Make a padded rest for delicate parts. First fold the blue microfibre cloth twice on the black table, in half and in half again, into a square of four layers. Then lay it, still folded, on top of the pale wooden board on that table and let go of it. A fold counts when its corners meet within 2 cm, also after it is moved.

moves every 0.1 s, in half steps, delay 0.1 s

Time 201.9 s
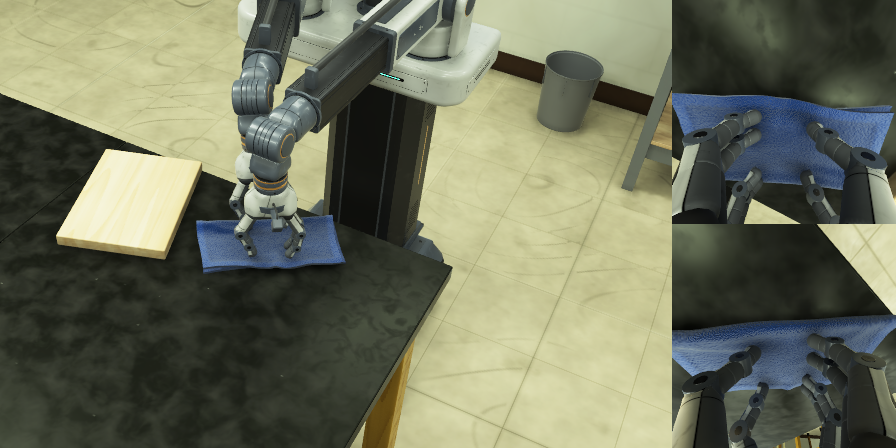C541 R487772560513596474598491517051t500466646i512533647m488533647e482713601 L489774541502600501401502485050t500534645i512467647m488467647e501711562

hold
Rt500500499 Lt500501500
hold
Rt500505500i500495500m500495500 Lt500496500i500504500m500504500
R501504502t500504501 Li500505500m500505500
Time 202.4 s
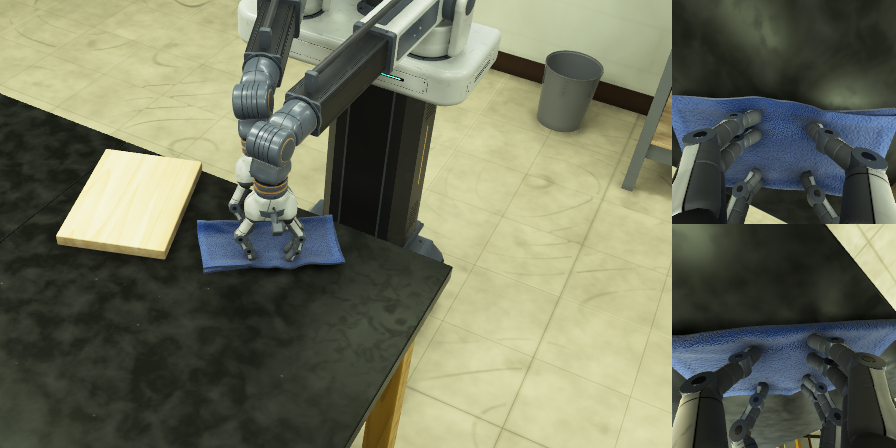C541 R487774559512596474598492517050t500466645i512533647m488533647e482714601 L489775541502600501401502485050t500534645i512467647m488467647e501712563

Rt500504501i500495500m500494500 L501502502
Rt500505500i500495500m500494500 Lt500495500i500505500m500505500
Rt500505500i500495500m500494500 Li500505500m500505500
Rt500505500i500495500m500494500 Lt500496500i500505500m500505500
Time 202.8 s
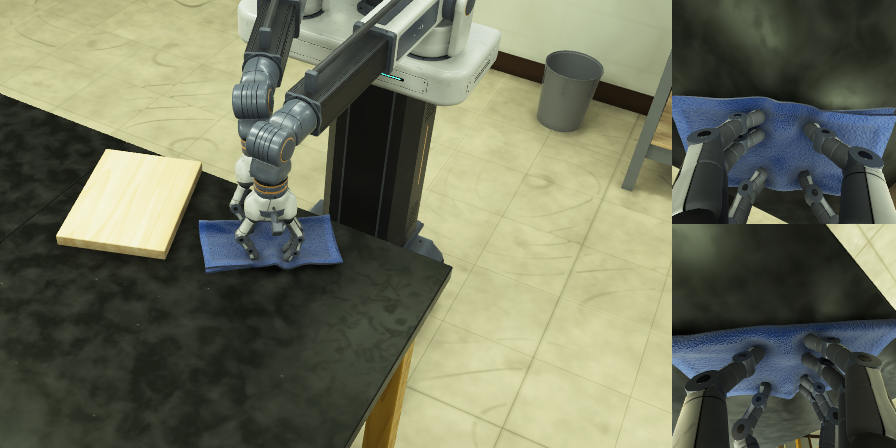C541 R487774559512596474598492517040t500471646i512529647m488526647e482714601 L489775542502600500401502485041t500530645i512472647m488471647e501712563

Rt500505500i500495500m500494500 Lt500495500i500505500m500505500
Rt500505500i500495500m500494500 Li500505500m500505500
Rt500505500i500495500m500494500 Lt500496500i500505500m500505500
Rt500505500i500495500m500494500 Lt500496500i500505500m500505500
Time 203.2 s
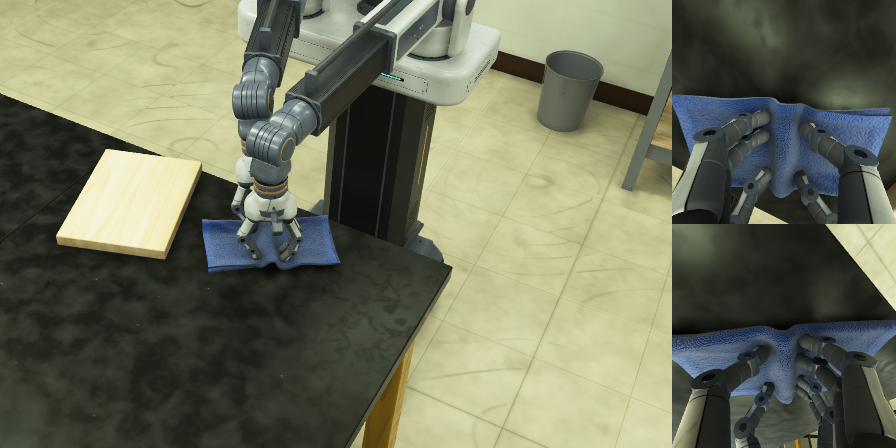C541 R487774559513596474598492517029t500476645i512525647m488519647e482714601 L489775542502600501401502485031t500525645i512477646m488477647e501712563

Rt500505500i500495500m500494500 Lt500496500i500505500m500505500
Rt500505500i500495500m500494500 Lt500496500i500505500m500505500
Rt500504500i500495500m500494499 Lt500496500i500505500m500505500
Rt500504500i500495500m500494499 Lt500496500i500504500m500505500
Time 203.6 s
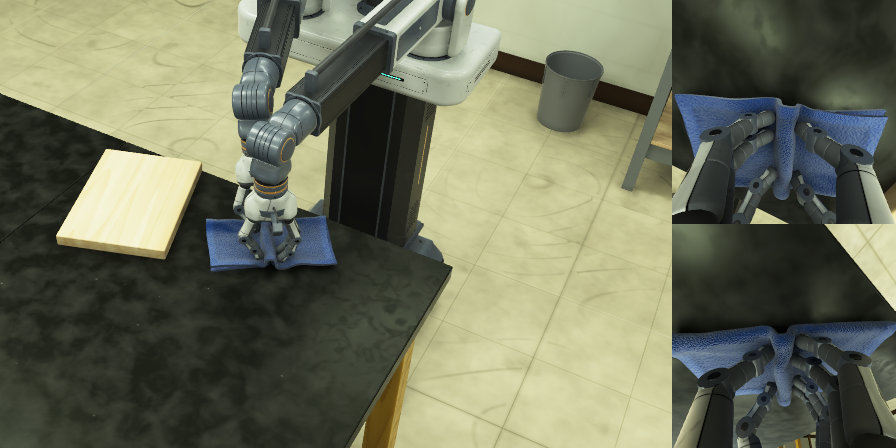C541 R487774559513596474598492517018t500482645i512520646m488513647e482714601 L489775542502600501401502486021t500521645i512483646m488482646e501712563

Rt500504500i500495500m500494499 Lt500496500i500504500m500505500
Rt500505500i500495500m500494500 Lt500496500i500504500m500505500
Rt500505500i500495500m500494500 Lt500496500i500504500m500505500
Rt500505500i500495500m500493499 Lt500496500i500504500m500505500
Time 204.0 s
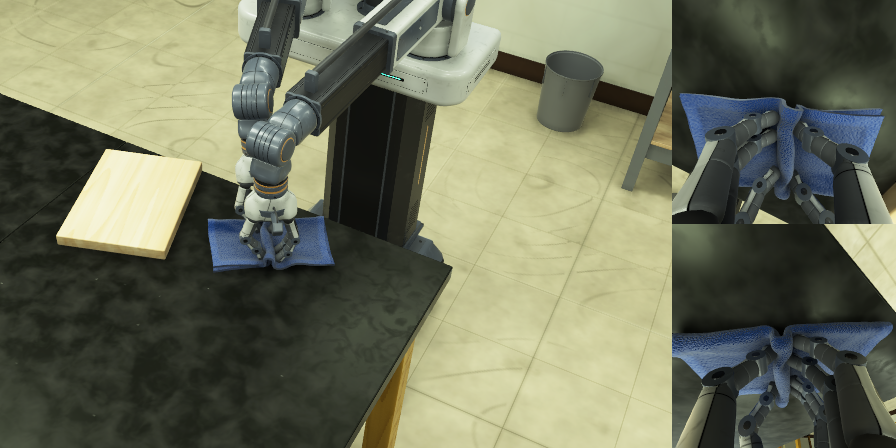C541 R487774559513596474598491517011t500485646i512516647m488509648e482714601 L489775542502600501401502486012t500516645i512487646m488487647e501712563

Rt500500499i500495500m500492499 Lt500496500i500505500m500505500
Rt500500499i500495500m500494498 Lt500495500i500505500m500506500
Ri500494500m500496498 Lt500501500i500505500m500506500
Ri500494500 Lt500500499i500506499m500507499
R498490501t500506498i500496498m500492497 L498488501t500500499i500507499m500502498
R498466501t500513495i500492496m500486494 L498464501i500507500m500501499
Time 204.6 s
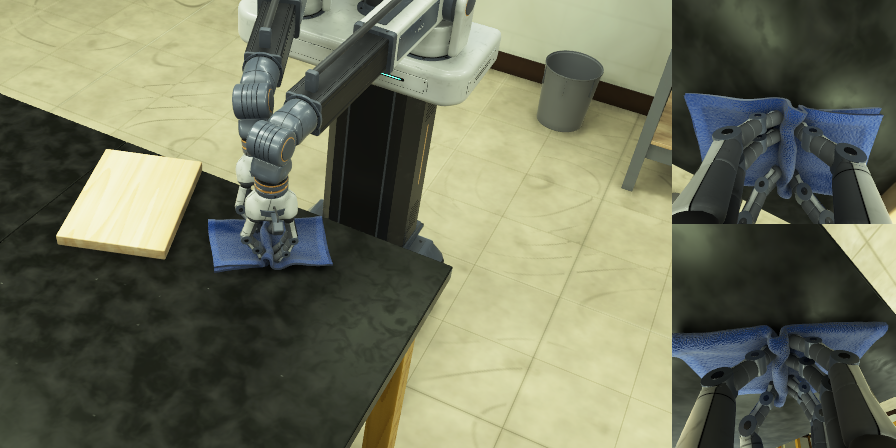C541 R488773560513596474598491517009t500483646i512512647m488507648e482714601 L489775542502600501401502485009t500517646i512491647m488491648e501712563

R498434501t500518492i500488494m500482492 L498434501t500499500i500507499
R501408502499500503500t500516493i500490496m500484493 L501406502499498503500i500503498m500502499
R499394503495500509500i500491496m500485493 L499394503500498509500t500490497i500508496m500509497
R496392502492502517500t500514494 L496392502500500518500t500483493i500513493m500514494
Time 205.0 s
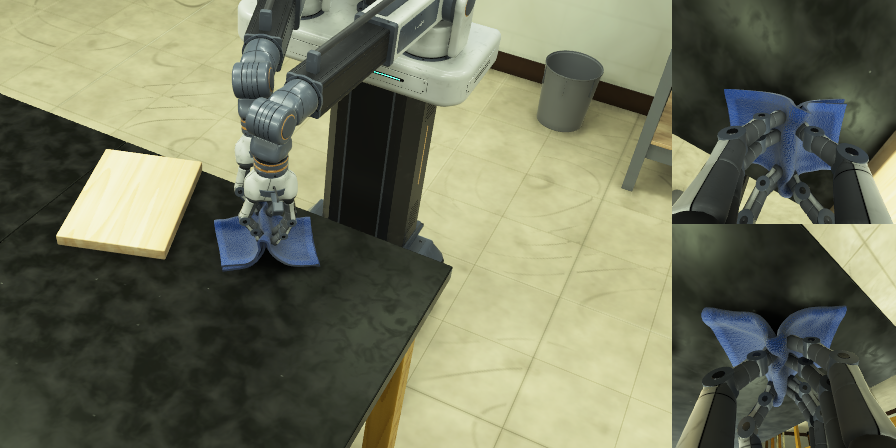C541 R487760559512596474598493517005t500485645i512509646m488505648e482705601 L488761541501600501401501485009t500519646i512494648m488490647e501702563

R488404503487502524500m500486493 L489404501499502527500t500482492i500515493m500514494
R478420501485500529500t500513495i500493497 L481418498500502533500t500484493i500514493
R466442498484498532500 L469444495501502535500t500485494i500513494m500511495
R455464494485496534500m500487494 L455466494501502535500t500486494m500510495
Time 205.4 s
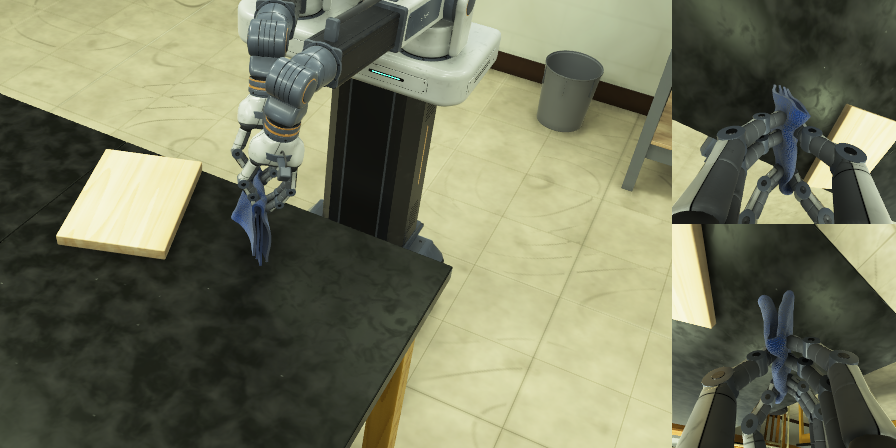C541 R484742559495594465598511517005t500485645i512509646m488505647e487690605 L485743541481598500403482486005t500516645i512495647m488494646e507687563

R443488496485496534500 L444488493499502536500
R433504494485496534500 L434504491499502536500i500512495
R429516494487496533500 L429516489500502533500m500509496
R428522492489496527500 L427524490500502529500t500486495
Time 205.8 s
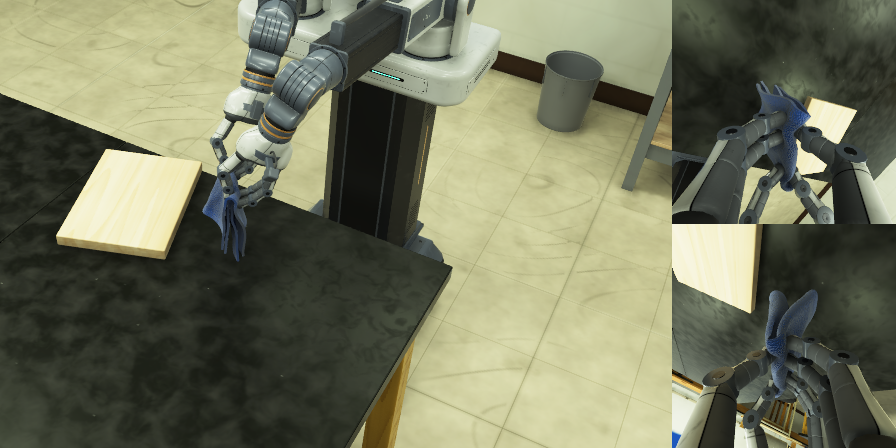C541 R471740557476586455592535517005t500485645i512509645m488505647e488690609 L472741539458591501410459487004t500516645i512495647m488494646e510687561

R447520496493496519500 L446520492499500521500i500511495
R473510499
L496498502t500486494
R502496504
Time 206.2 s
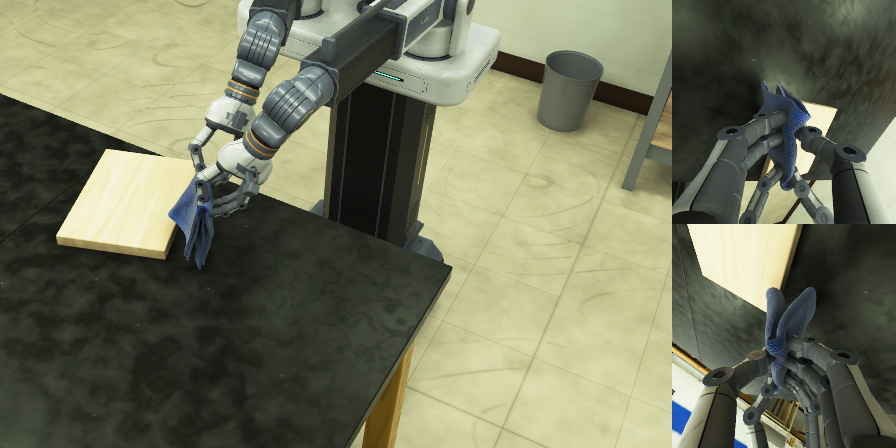C541 R462743555468581451587546518005t500485645i512509645m488505647e484697611 L463745537448586501415449487005t500516646i512495647m488494646e507694559

hold
hold
hold
R522514505 L522514505
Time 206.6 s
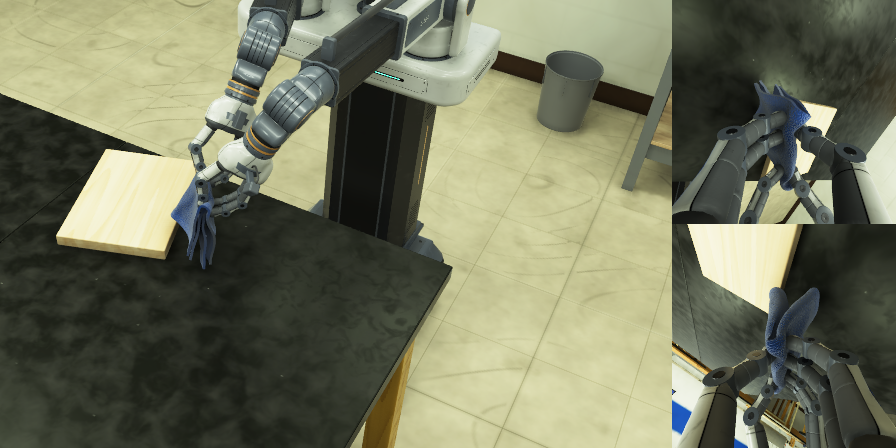C541 R462743555468581451587546518005t500485645i512509645m488505647e484697611 L463745537448585501415449487005t500516646i512495647m488494646e507694559

R546530509 L546530509
R565532511 L565534511
R570526513 L570526512
R572520513 L572520513
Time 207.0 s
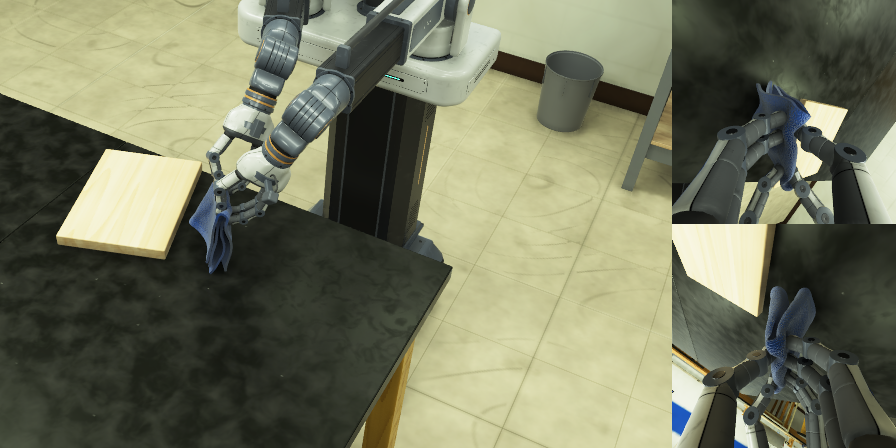C541 R471749557467581451587546518005t500485645i512509645m488505647e490701612 L472750539448585501415448487005t500516646i512495647m488494646e514698561

R572518513 L573518514
R572522513 L572520513
R570526513 L570526513
R566532513 L568532512
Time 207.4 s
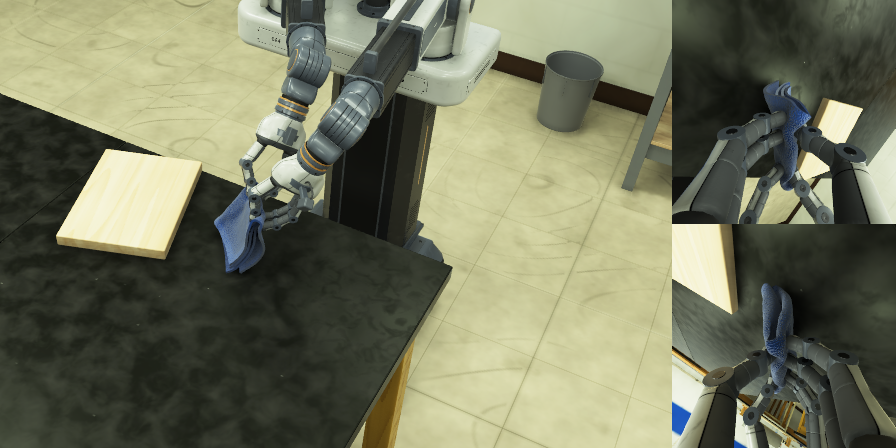C541 R486754559467581451587546517005t500485645i512509645m488505647e502705614 L487755541448585501415448487005t500516646i512495647m488494646e527702564

R563538512 L563538512
R560542510 L560544510
R557546509 L558546510
R553544508 L553544510
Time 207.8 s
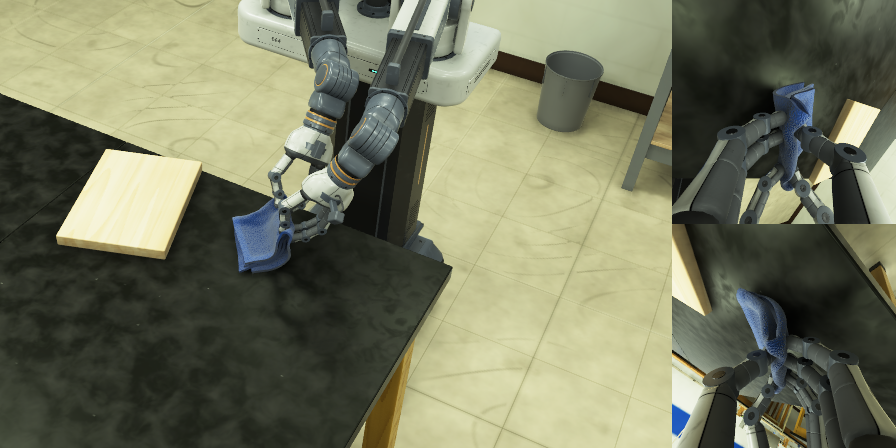C541 R499762561467581451587546517005t500485645i512509645m488505647e513711616 L500764543448585501415448487005t500516646i512495647m488494646e538709567

R544540510 L544538508
R526522508 L527524505
R511508504
hold
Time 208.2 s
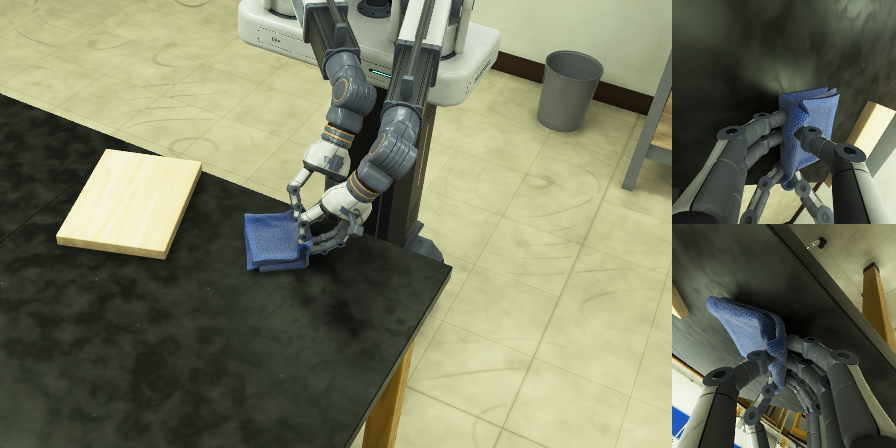C541 R506769562467581451587546517005t500485645i512509645m488505647e520718617 L508771544448585501415448487005t500516646i512495647m488494646e545716568

R499496503
hold
hold
L499496503
R501498502498500501500
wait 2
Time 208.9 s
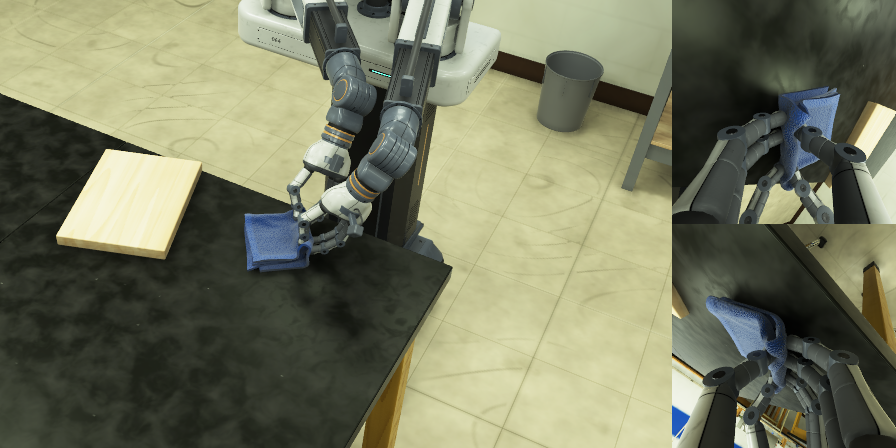C541 R506769562467581451587546517005t500485645i512509645m488505647e520718617 L507771544448585501415449487005t500516646i512495647m488494646e545716568

R499496503
hold
R501496502t500511495i500496498m500490495 L501496502t500489495i500508496m500506497
R504494503t500501498i500505500m500503498 L504494503t500500498i500493499m500493500
R508494503t500490500i500515501m500518499 L508492503t500513500i500478500m500478501
R511492504t500486500i500518501m500522499 L512492503t500518500i500475500m500475500
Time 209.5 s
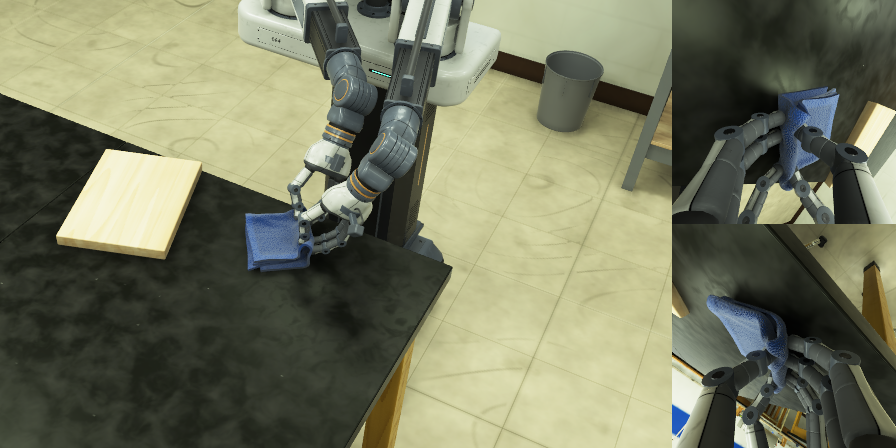C541 R507769562467581451587546517008t500484645i512512645m488508647e520718617 L508770544448585501415449487009t500517645i512491646m488490646e546716568

R520484504t500486501i500515501m500521500 L520484500t500517501i500477500m500478500
R529468506t500493500i500508500m500511500 L529472491t500508500i500488500m500489500
R532456503504502498500t500498500i500502500m500504500 L541456474m500496500
R527452496508504494500 L551442454i500499500
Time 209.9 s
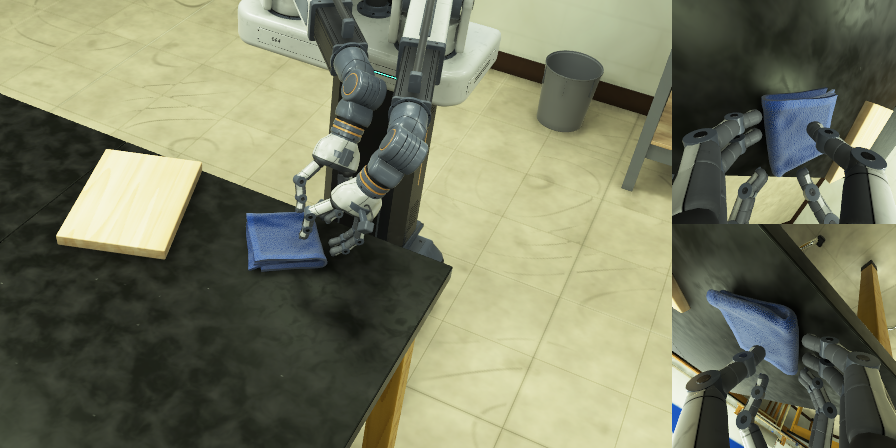C541 R511765563467581451587546517041t500470645i512528646m488529646e524715618 L513766543448585501415448487050t500534646i512467647m488467647e549713568

R517458483514506487500m500499500 L563434442
R505470473520508482500 L572432442
R496482464524510480500 L578434455502500495500
R495490461526510479500 L583440474501498484500
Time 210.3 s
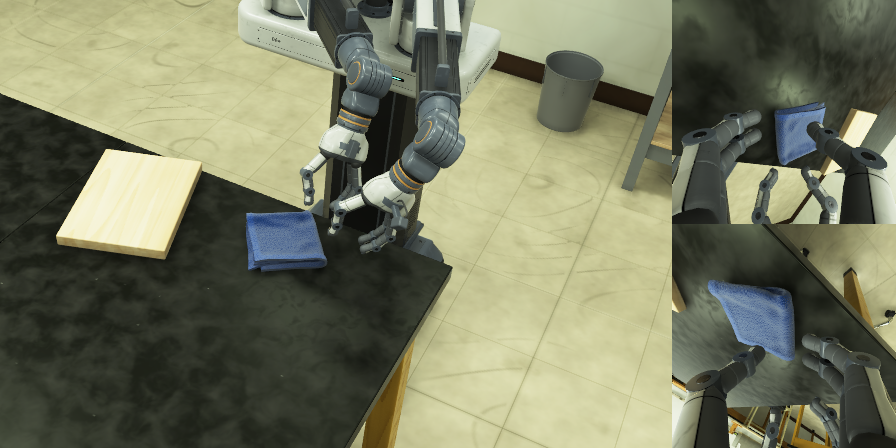C541 R514758559473588462592535518040t500470645i512528646m488528646e525706609 L526754531448585501415449487050t500534645i512467647m488467647e559703557

R494498463524510480500 L583448494502494475500
R494502469521510484500 L576454511503492468500
R496504478516508488500 L571462524503492463500
R496504482511506490500 L566466533502492462500
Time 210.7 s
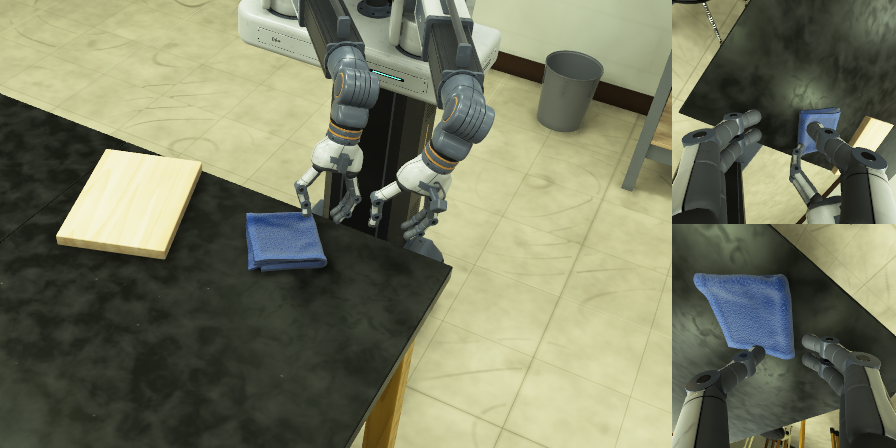C541 R514758552483596479597521516040t500470645i512528646m488528646e520701592 L543744530464593501408465483050t500534645i512467647m488467647e566691554

R498506486509504491500 L569470543500492462500
R498508490508504494500 L573470552500492462500
R498508492506502495500 L574474558502494466500
R498506496505502496500 L569476558501494473500
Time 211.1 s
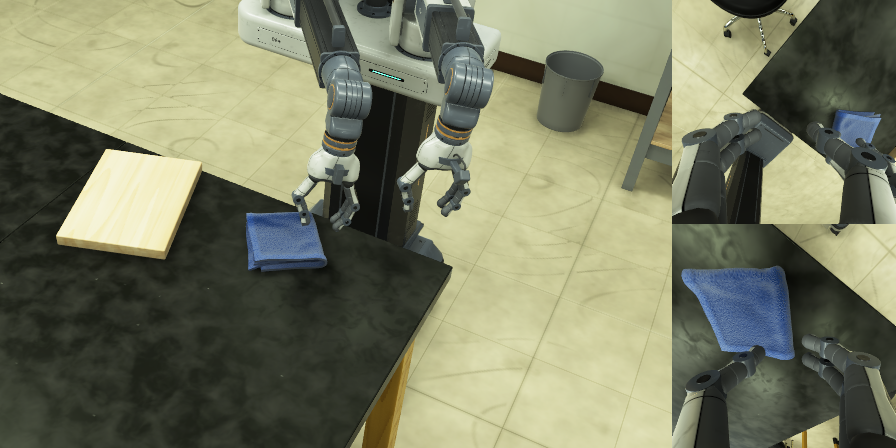C541 R513760549487598486598515514040t500470645i512528646m488528646e517701584 L558739538489599500403490478050t500534645i512467647m488467647e566683562

R500502500 L551484547500496482500
L524490524
R501498502500500500500
hold
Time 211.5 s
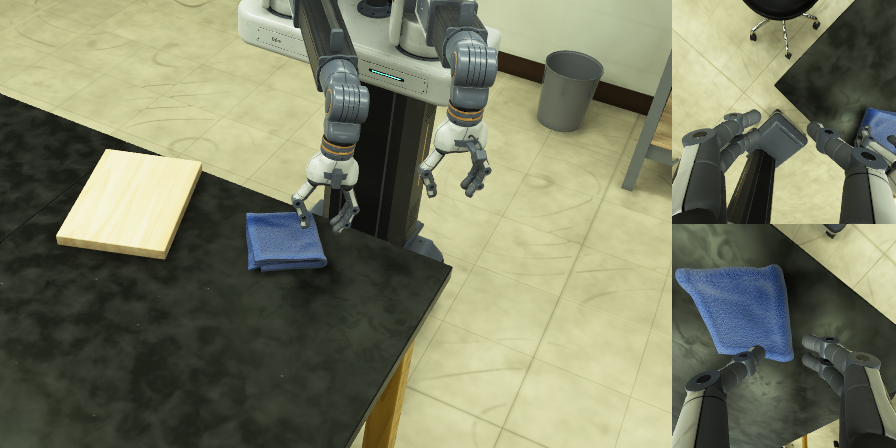C541 R513761548489599487598513513040t500470645i512528646m488528646e516702581 L567736546500600500403500476050t500534645i512467647m488467647e569680571

L499498503
R497508504
R496528502
R496544500
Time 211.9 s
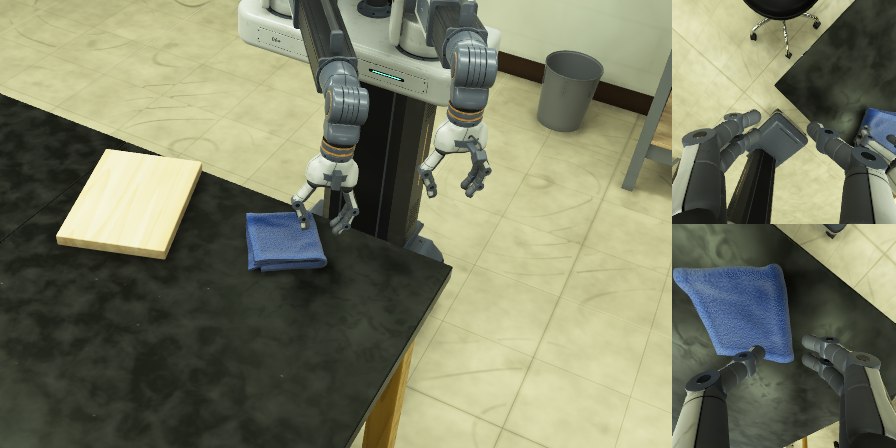C541 R513763548489599488598513513040t500470645i512528646m488528646e516703581 L567736546500600500403500476050t500534645i512467647m488467647e568680570

R496548502
R496542502
R497532504
R499518503
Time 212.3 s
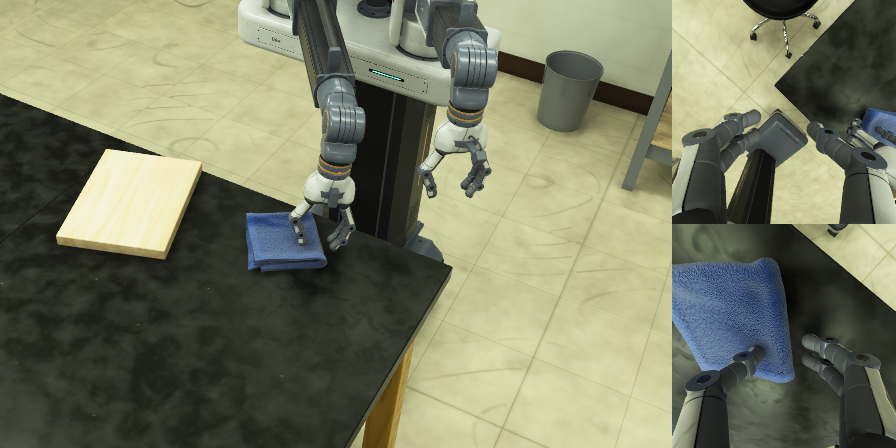C541 R513773548489599488598513513040t500471645i512528646m488528646e516711581 L567736545500600500403500476050t500534645i512467647m488467647e568680570

R499506503
hold
R499502503
Ri500501500
Rt500505500i500496500m500495500
R499504503
hold
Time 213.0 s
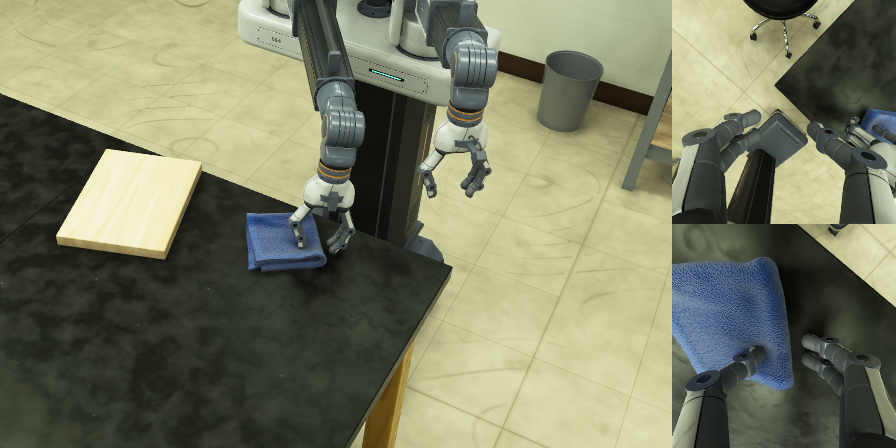C541 R513774548488599487598513513039t500471645i512527646m488527646e515713581 L567736546500600500403500476050t500534645i512467647m488467647e568680570

Rt500505500i500496500m500495500
Ri500496500m500495500
Rt500505500i500496500
Rt500499500i500496500m500495500
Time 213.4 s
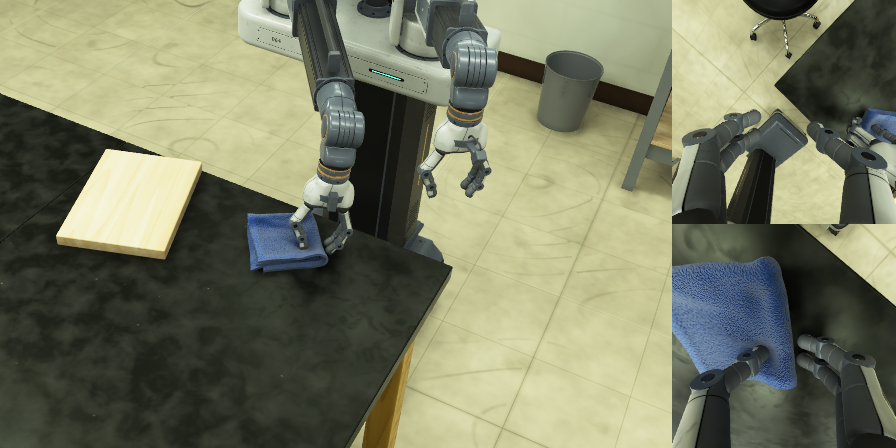C541 R512774548488598487598514513030t500475645i512522646m488521646e515713581 L567736546500600500403500476050t500534645i512467647m488467647e568680570

Rt500499500i500496500m500495500
Ri500496500
Ri500496500m500495500
Ri500496500m500495500
Ri500496500m500495500
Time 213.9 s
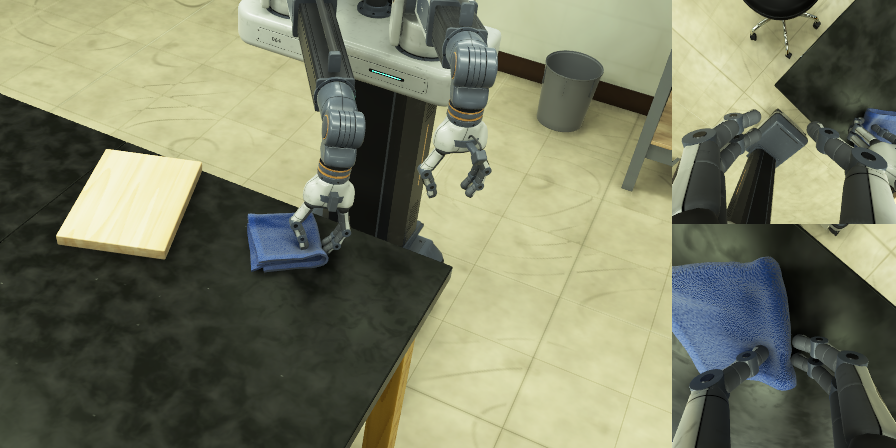C541 R513774548488598487598514513024t500474645i512517646m488515646e516713581 L567736546500600500403500476050t500534645i512467647m488467647e568680570

Ri500496500m500495500
Ri500496500m500495500
Ri500496500m500495500
Ri500496500m500495500
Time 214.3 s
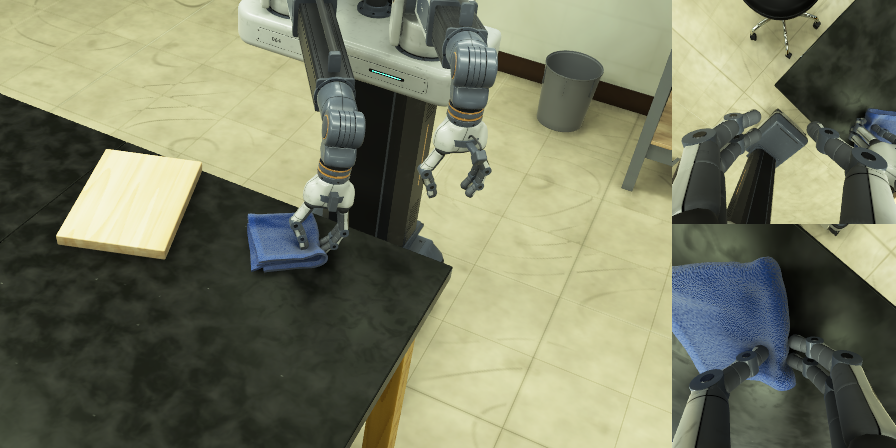C541 R513774548488598487598514513020t500474645i512512646m488509647e516713581 L567736546500600500403500476050t500534645i512467647m488467647e568680570

Ri500496500m500494500
Ri500496500m500494499
Ri500495500m500495499
Ri500495500
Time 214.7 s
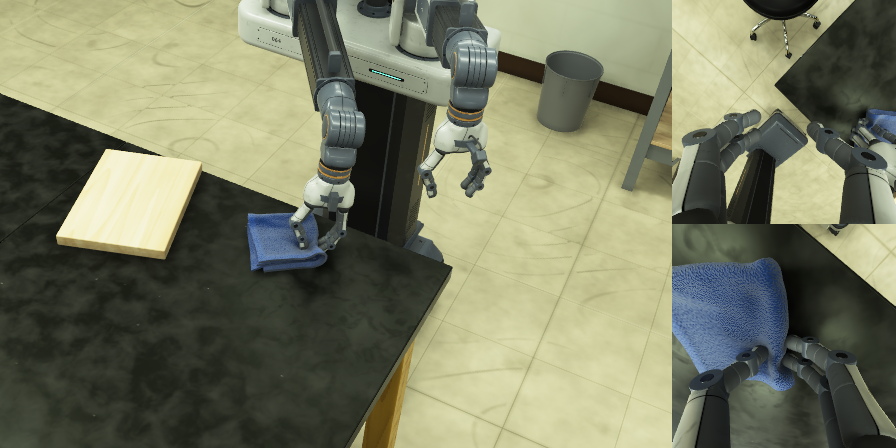C541 R513774548488598487598514513015t500474645i512508647m488504647e516713581 L567736546500600500403500476050t500534645i512467647m488467647e568680570

Ri500495500
Ri500494500m500498500
Rt500505499i500496498m500496499
R499494503t500514496i500490494m500490495
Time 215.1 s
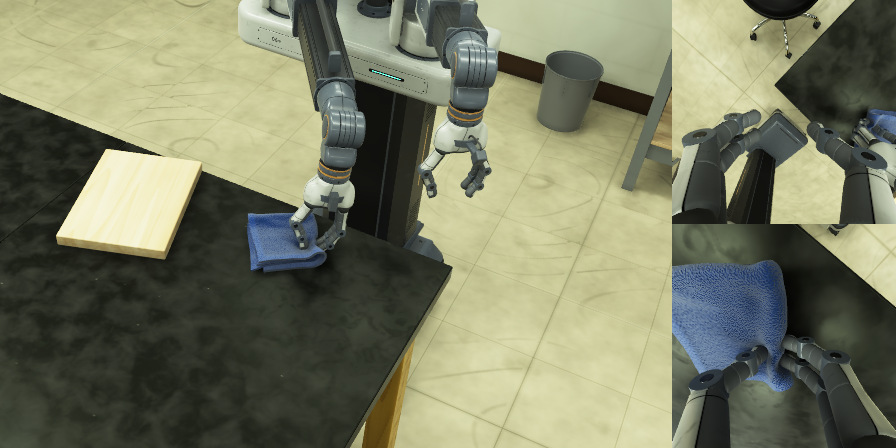C541 R513774548488598487598514513013t500474645i512505648m488502647e516713581 L567736546500600500403500476050t500534645i512467647m488467647e568680570

R499470503t500519494i500487493m500486493
R499440503t500517494m500489494
R496406502t500514495i500491496
R487388506m500491495
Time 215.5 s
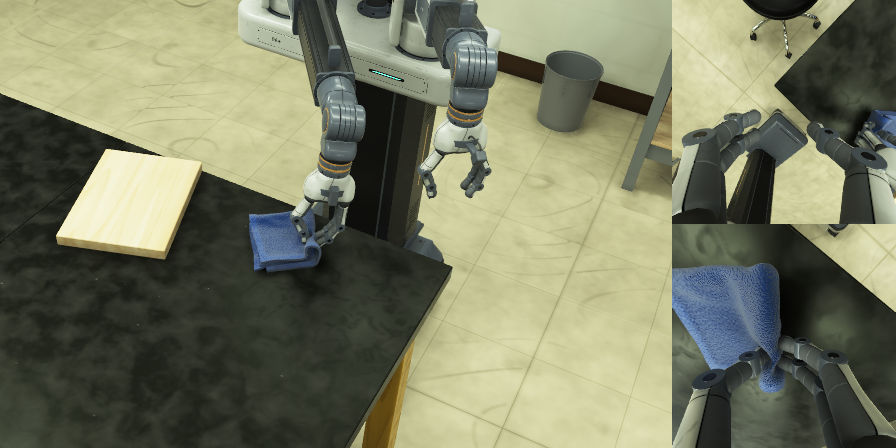C541 R513769548488599487598513514005t500477645i512501645m488498645e515709581 L567737545500600500403500476050t500534645i512467647m488467647e568680570

R471384509t500513496m500491496
R451394514501500502500
R425412520503504505500t500512496i500492497
R405434525505508511500
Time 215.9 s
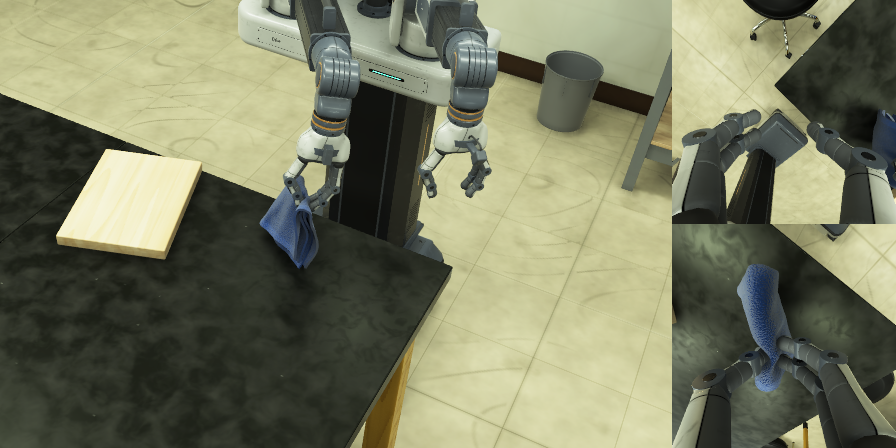C541 R507747549488599488598513514005t500477645i512501645m488498646e511690582 L567736545500600500403500476050t500534645i512467647m488467647e568680570

R391456527504510514500t500513496
R388470526504510514500m500492496
R385482528505510515500
R385488528506510517500
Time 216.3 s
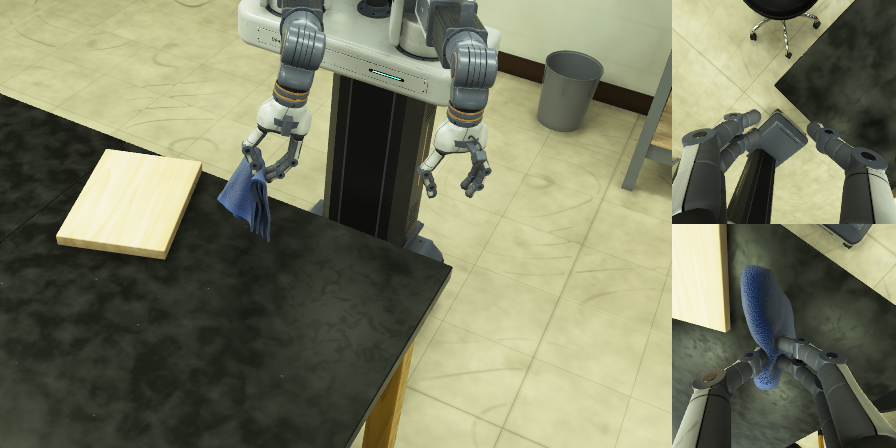C541 R486737554480598491598521508005t500477645i512500646m488498646e497682585 L567736545500600500403500476050t500534645i512467647m488467647e569680570

R384492530504510518500
R384494530503510516500
R384498530503510516500
R385500528503510516500
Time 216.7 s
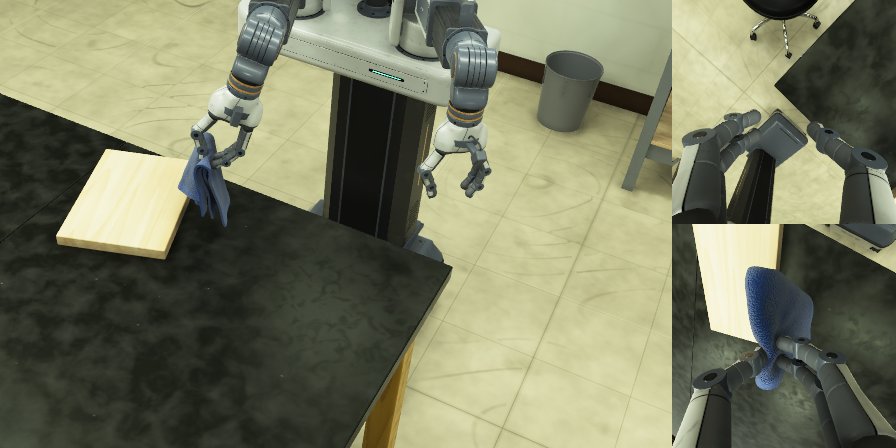C541 R462735559469595496595531502005t500477645i512500646m488498646e483682587 L567736545500600500403500476050t500534645i512467647m488467647e569680570

R385500528503510516500
R385502528503510516500
R384504530503510516500
R384506530501508517500
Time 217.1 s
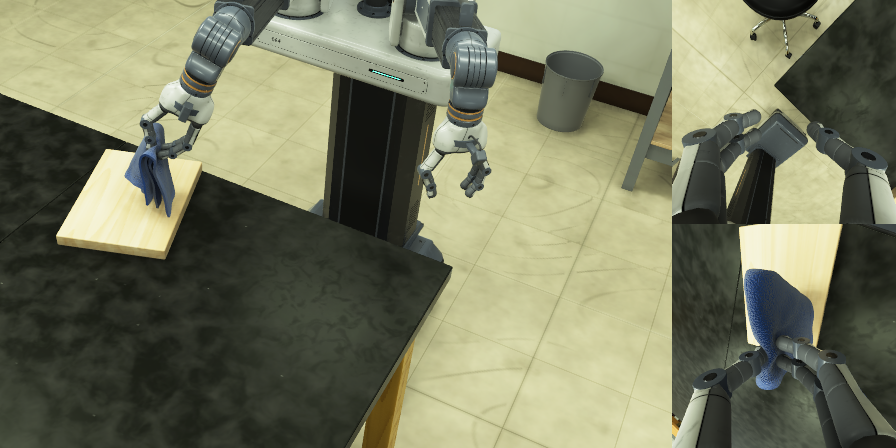C541 R438736564459591501591541497005t500477645i512500645m488498646e467685589 L567736545500600500403500476050t500534645i512467647m488467647e569680570

R385506528501508515500
R386510529502508514500
R386512529502508514500
R391516527501506513500
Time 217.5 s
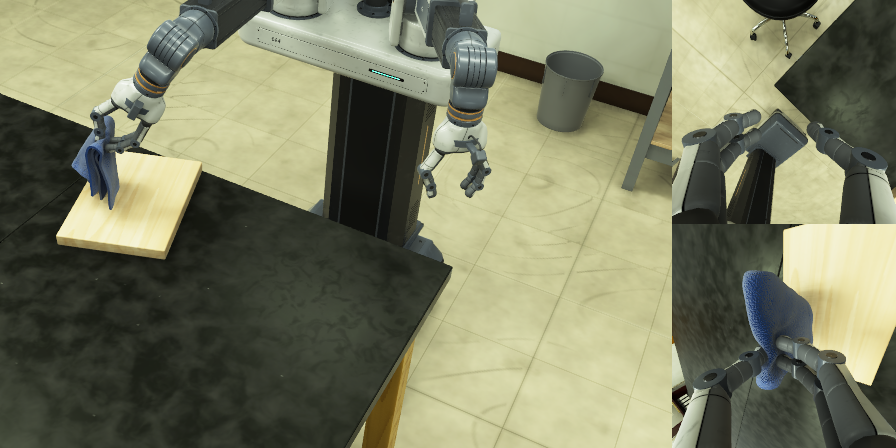C541 R414738570450586505586550492005t500477645i512500645m488498645e451689591 L567736546500600500403500476050t500534645i512467647m488467647e569680570

R405518523501506511500
R427518519500504509500
R461510512
hold
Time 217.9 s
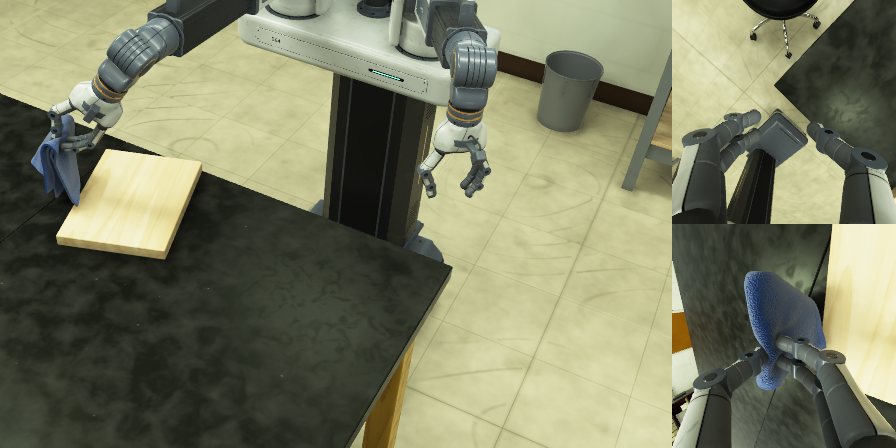C541 R394742574444583508582556489005t500477646i512500645m488498645e438694593 L567736545500600500403500476050t500534645i512467647m488467647e569680570

hold
hold
hold
hold
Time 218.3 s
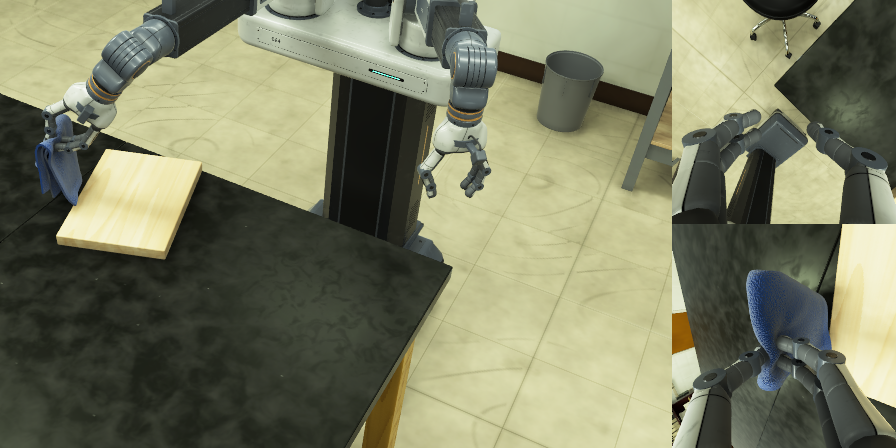C541 R392743575443582508581557489005t500477646i512500645m488498645e436695594 L567736545500600500403500476050t500534645i512467647m488467647e568680570

hold
R513516500
R529536500
R545544497
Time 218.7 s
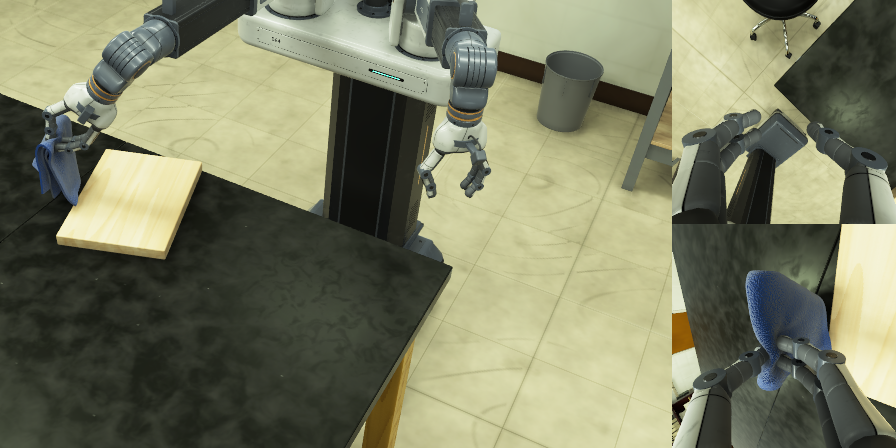C541 R393744574443582508581557489005t500477646i512500645m488498645e437696594 L567736546500600500403500476050t500534645i512467647m488467647e568680570

R553536495
R559526494
R564518494
R565514494
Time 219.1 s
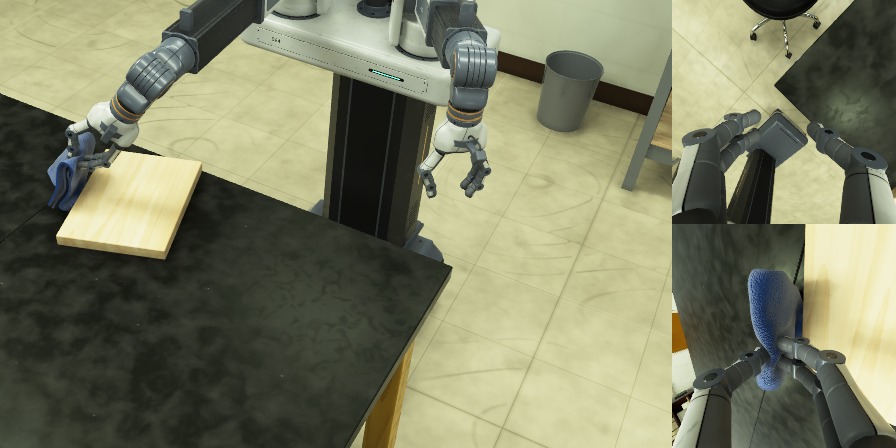C541 R403752573443582508581557489005t500477646i512500645m488498645e446703593 L567736545500600500403500476050t500534645i512467647m488467647e568680570

R565514494
R565516492
R563518493
R561524493
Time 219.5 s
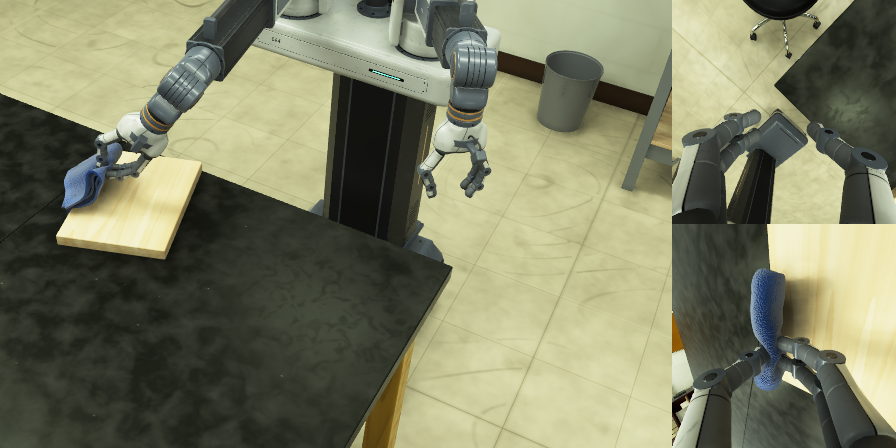C541 R416756571443582508581557489005t500477646i512500645m488498645e457706592 L567736545500600500403500476050t500534645i512467647m488467647e568680570

R559528494
R553530495
R545526497
R526514499
